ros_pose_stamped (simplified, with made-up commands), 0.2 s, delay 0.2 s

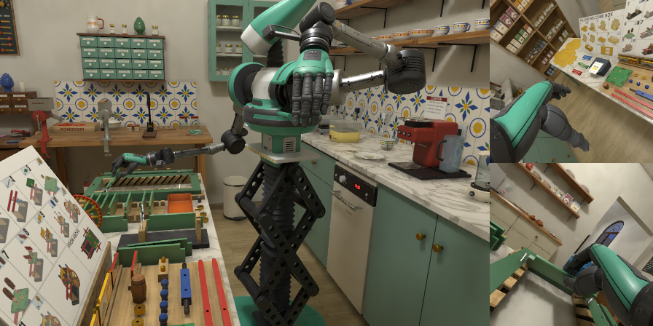R 569 -311 940, 68 -13 -72, 71 -11 70, 2, tips 16 37 124, 24 54 126, 7 55 125, -10 43 56, -22 42 51. L 235 567 1279, 1 0 -100, -57 -82 -1, 96, tips 15 12 123, 21 -106 124, 4 -106 125, -13 -107 122, -28 -104 102. Base. Camera 613 1180 1366, -37 -89 -25, -92 38 2
right_pose: {position: {x: 0.5692, y: -0.3112, z: 0.9398}, orientation: {x: 0.706, y: 0.601, z: 0.236, w: 0.293}}
right_gripper: {position: 0.0023}
right_thumb: {thumb_x: 0.0160, thumb_y: 0.0371, thumb_z: 0.1241}
right_index: {index_x: 0.0238, index_y: 0.0543, index_z: 0.1260}
right_middle: {middle_x: 0.0067, middle_y: 0.0545, middle_z: 0.1253}
right_ring: {ring_x: -0.0105, ring_y: 0.0430, ring_z: 0.0557}
right_little: {little_x: -0.0220, little_y: 0.0416, little_z: 0.0508}
left_pose: {position: {x: 0.2351, y: 0.5675, z: 1.2792}, orientation: {x: -0.955, y: 0.297, z: -0.006, w: 0.001}}
left_gripper: {position: 0.0960}
left_thumb: {thumb_x: 0.0151, thumb_y: 0.0120, thumb_z: 0.1231}
left_index: {index_x: 0.0211, index_y: -0.1057, index_z: 0.1242}
left_middle: {middle_x: 0.0040, middle_y: -0.1063, middle_z: 0.1253}
left_ring: {ring_x: -0.0125, ring_y: -0.1069, ring_z: 0.1216}
left_little: {little_x: -0.0282, little_y: -0.1044, little_z: 0.1022}
base: {forward: 0.0000, left: 0.0000, turn_left: 0.000}

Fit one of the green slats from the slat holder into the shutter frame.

right_pose: {position: {x: 0.5704, y: -0.3090, z: 0.9363}, orientation: {x: 0.712, y: 0.593, z: 0.246, w: 0.285}}
right_gripper: {position: 0.0000}
right_thumb: {thumb_x: 0.0172, thumb_y: 0.0494, thumb_z: 0.1200}
right_index: {index_x: 0.0226, index_y: 0.0481, index_z: 0.1236}
right_middle: {middle_x: 0.0056, middle_y: 0.0485, middle_z: 0.1225}
right_ring: {ring_x: -0.0107, ring_y: 0.0433, ring_z: 0.0556}
right_little: {little_x: -0.0215, little_y: 0.0415, little_z: 0.0508}
left_pose: {position: {x: 0.2351, y: 0.5674, z: 1.2792}, orientation: {x: -0.955, y: 0.297, z: -0.006, w: 0.001}}
base: {forward: 0.0000, left: 0.0001, turn_left: 0.000}
